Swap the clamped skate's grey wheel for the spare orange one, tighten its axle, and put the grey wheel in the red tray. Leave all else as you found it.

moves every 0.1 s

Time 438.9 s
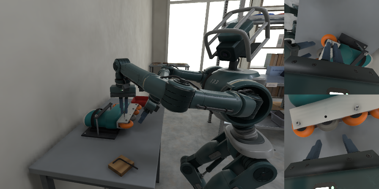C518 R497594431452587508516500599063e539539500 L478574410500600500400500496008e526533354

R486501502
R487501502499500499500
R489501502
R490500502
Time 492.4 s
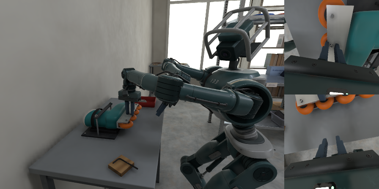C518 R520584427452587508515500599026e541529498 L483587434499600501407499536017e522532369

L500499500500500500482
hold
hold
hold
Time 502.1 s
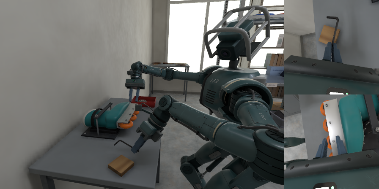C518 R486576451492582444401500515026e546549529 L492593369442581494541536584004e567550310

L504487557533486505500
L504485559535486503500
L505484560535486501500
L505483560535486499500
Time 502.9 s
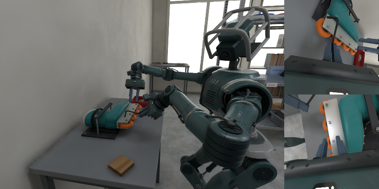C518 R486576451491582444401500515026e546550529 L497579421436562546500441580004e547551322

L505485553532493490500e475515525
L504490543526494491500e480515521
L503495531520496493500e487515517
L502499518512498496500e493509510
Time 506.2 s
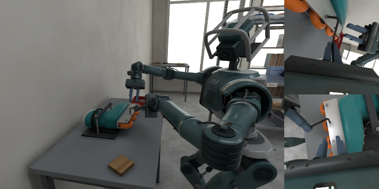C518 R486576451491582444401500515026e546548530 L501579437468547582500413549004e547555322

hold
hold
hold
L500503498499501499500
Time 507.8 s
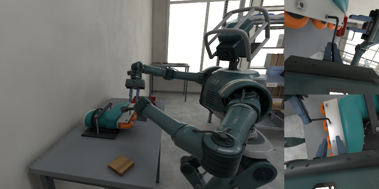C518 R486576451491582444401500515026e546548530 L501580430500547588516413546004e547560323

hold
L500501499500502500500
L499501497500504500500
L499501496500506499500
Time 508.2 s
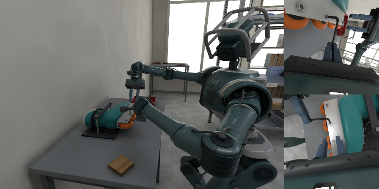C518 R486576451491582444401500515026e546548530 L501580430502547588518413545004e547560323

L499501496499507499500
L498501495499508500500
L498501495499508500500
L498501496500506500500
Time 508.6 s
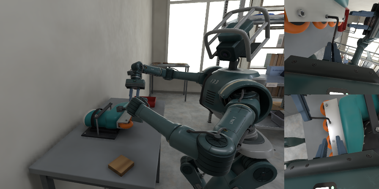C518 R486576451491582444401500515026e546548530 L500580428512547588522413543004e545561325

L499501498500504500500
hold
L500501499
L500501499499501500500
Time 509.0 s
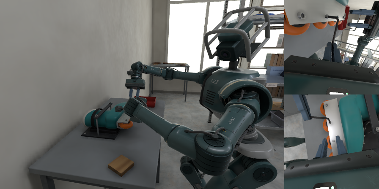C518 R486576451491582444401500515026e546548530 L500580427515547587524413543004e544561326

hold
hold
L499501498500502500500
L499501497500504500500
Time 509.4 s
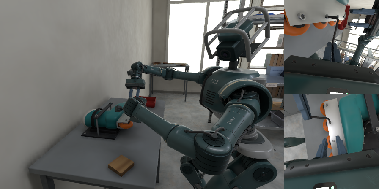C518 R486576451491582444401500515026e546548530 L500580427517547587524413542004e544561326

L498501496500506500500
L497501496499508500500
L498501496499507500500
L498501497500505500500
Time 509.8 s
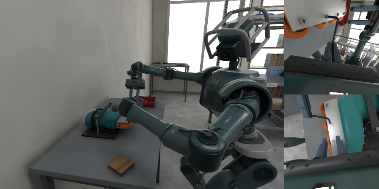C518 R486576451491582444401500515026e546548530 L499580426525547585528413540004e541562329

hold
hold
hold
L498501498499502501500
L498501497499504501500
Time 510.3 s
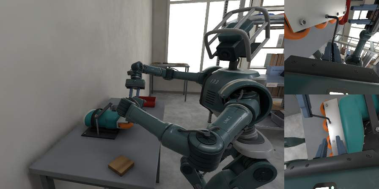C518 R486576451491582444401500515026e546548530 L499580425527547584529413539004e540562330

L497501496500506500500
L496501496500508500500
L497501496500507500500
L497501497500505501500
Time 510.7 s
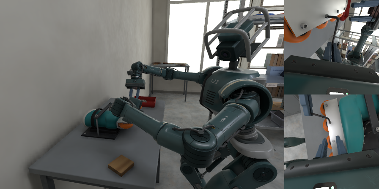C518 R486576451491582444401500515026e546548530 L498580424535546582532412536004e538563333

hold
hold
L497501497500502501500
L496501496500504501500
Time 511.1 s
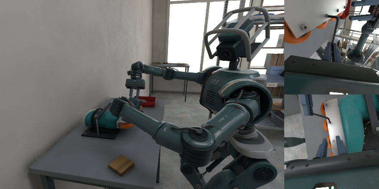C518 R486576451491582444401500515026e546548530 L498580424537546580533412535004e537563334

L495501496500505501500
L495501495500504501500
L495501496
L495501496500501502500
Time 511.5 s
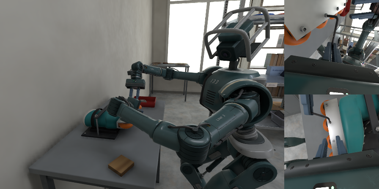C518 R486576451491582444401500515026e546548530 L498579424541546578534412534004e535563336

hold
hold
R503495503502502503514 L496501497501499502500
R507489508505505506500 L497501498501496502500
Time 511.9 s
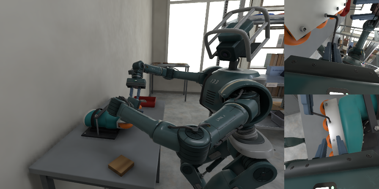C518 R487574452488583446402497517033e546548531 L498580424541546579534412534004e535563336

R514481516508509511500 L499500500500493502500
R520478523511512515500 L500499502500490502500
R525479528512513517500 L500498502500491501500
R525485529512513516500 L500497502501493501500
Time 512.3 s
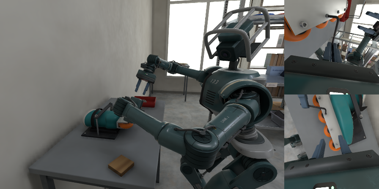C518 R496566462460584464410471532040e555539543 L499579425531547583530413538004e539562332

R520492523510510512500 L500496501
R513496514506506508500 L499495500
R506499507503503504500 L499492500
L500490498499499501500
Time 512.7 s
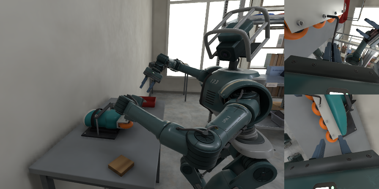C518 R501564468448582474417459536040e561535548 L499577425528547583530413539004e539562330

L499491490495499505500
L498495480491498509500
L497501469486497514500
L496507459482497519500e520480479
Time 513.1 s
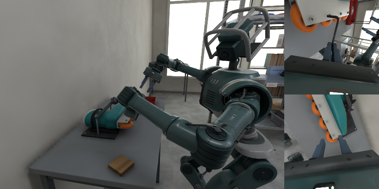C518 R501564468449582474416459536040e561535548 L498576414516564575542427554004e543557326

L495510454479497520500e523483480
L494512452477497520500e522489482
L494514452477498520500e521492484
L495516451476499519500
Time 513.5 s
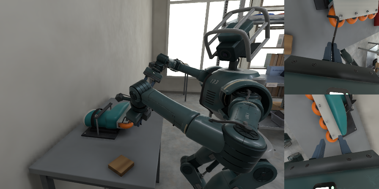C518 R501564468449582474416459536040e561535548 L495581393490587549557465574004e553551317

L495518451475499518500
L495519451475499517500
L495521450475499516500
L495522451474499515500
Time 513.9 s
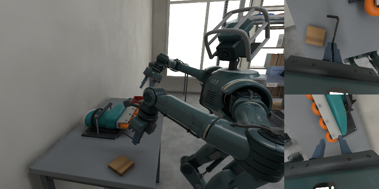C518 R501564468449582474416459536040e561535548 L493590371466593514560510580004e563551312

L495521456476499513500
L496520463480499510500
L498516475487499507500
L499510488493499504500
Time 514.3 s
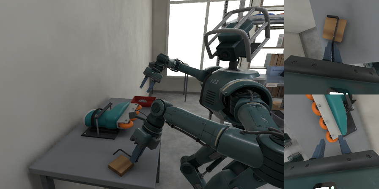C518 R501564468449582474416459536040e561535548 L492598358454588490556537574004e569552309

L500504496
L500502500499500500500
L500500500
hold
L500500500
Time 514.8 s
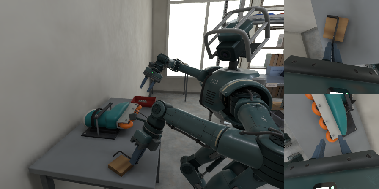C518 R501564468449582474416459536040e561535548 L492599357453588488555539574004e569552309

L500502500499500500500
L500504500498499501500
L500507500496499501500
L500509499493499502500
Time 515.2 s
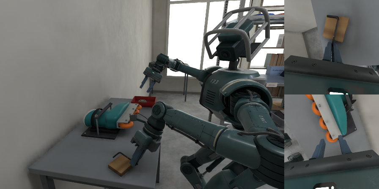C518 R501564468449582474416459536040e561535548 L492601357453587485554542573004e568553310

L500510499493499502500
L500510499494499502500
L500509500
L501507500498499500500
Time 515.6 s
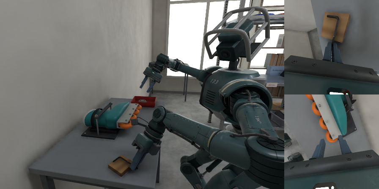C518 R501564468449582474416459536040e561535548 L492605357451584477552549570004e566554311

L500504500
L500502500500500500500
hold
L500502500500500500510
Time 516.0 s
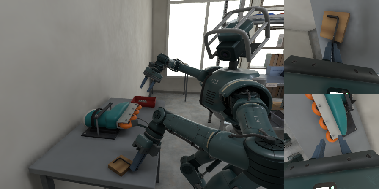C518 R501564468449582474416459536040e561535548 L492606357451584476552550570004e565554311

hold
hold
hold
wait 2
L502501502
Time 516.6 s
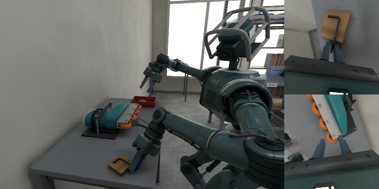C518 R501564468449582474416459536040e561535548 L492605357450583476551551569013e565555311

L504498502
L506492502501501499500
L508483501502501500526
L511474501503501501500
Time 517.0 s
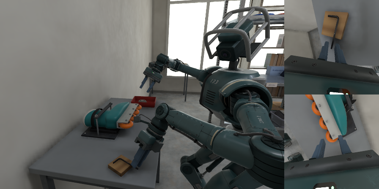C518 R501564468449582474416459536040e561535548 L495600357450584478552549570024e567554310

L514467499503502502500
L516460497504503502500
L517456495505504502500
L518454494505504502500
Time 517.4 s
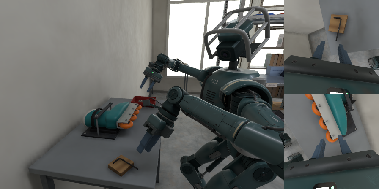C518 R501564468449582474416459536040e561535548 L502582356447583486554547570040e577550307

L518455494505504503500
L516460495505503503500
L513467496504503502500
L508477497503502501500
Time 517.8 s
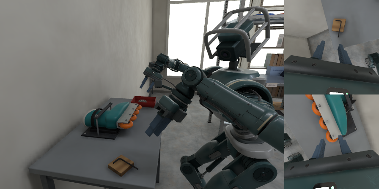C518 R501564468449582474416459536040e561535548 L508566354443582494556544570040e586549305

L505486498
L502493499
hold
hold
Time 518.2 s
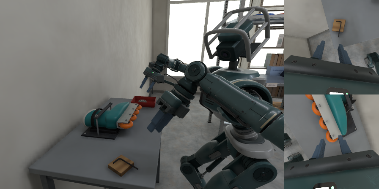C518 R501564468449582474416459536040e561535548 L509563354443582495556543571040e586549305

hold
hold
hold
hold
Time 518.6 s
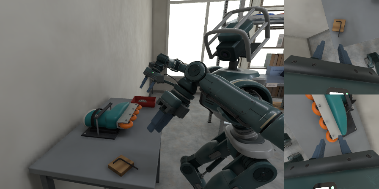C518 R501564468449582474416459536040e561535548 L509563354443582495556544571040e586549305

hold
hold
hold
hold
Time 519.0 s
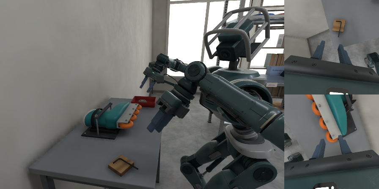C518 R501564468449582474416459536040e561535548 L509563354443582495556544571040e586549305

done
